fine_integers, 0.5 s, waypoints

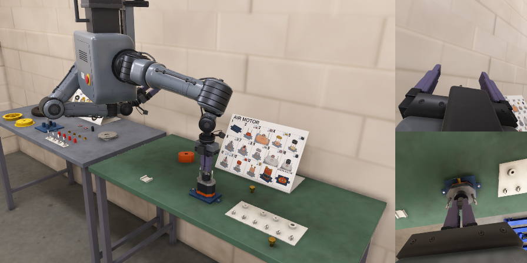R 313 -319 992, 1 0 -100, 35 -94 0, 12. L 328 233 1246, 86 0 51, 0 -100 0, 94. Base. Camera -401 -1396 1640, 49 80 -35, 85 -52 2
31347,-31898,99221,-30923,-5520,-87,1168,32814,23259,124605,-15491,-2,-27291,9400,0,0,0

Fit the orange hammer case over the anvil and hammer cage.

31431,-31663,100814,-30938,-5452,-99,2668,32816,23259,124613,-15506,-3,-27279,9400,15,5,0
